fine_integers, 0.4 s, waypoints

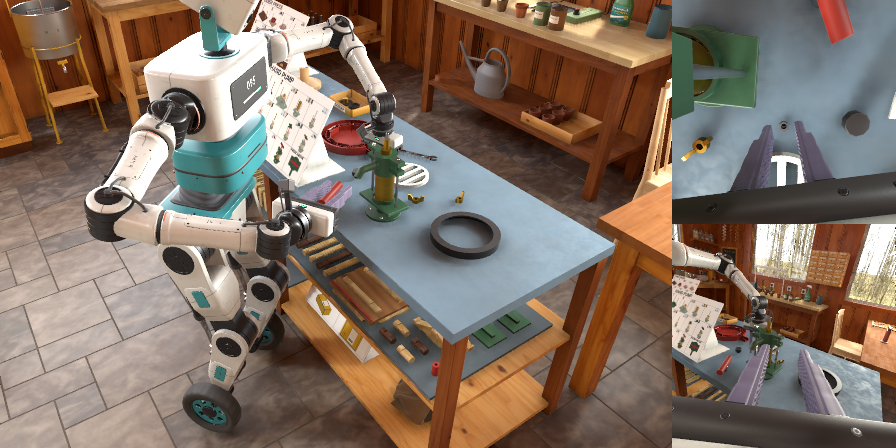R 443 -219 338, 16 98 -14, 99 -16 0, 40. L 411 326 40, 0 0 -100, -92 40 0, 30. Base. Camera 785 -1251 1037, -26 77 -59, 95 31 -1
44346,-21904,33759,-14390,-12266,-12531,3990,41120,32567,4045,17187,-26286,78,3008,0,0,0

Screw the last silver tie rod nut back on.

44336,-21903,33748,-14410,-12253,-12548,3990,41270,32626,1498,16992,-26402,73,3008,0,0,0
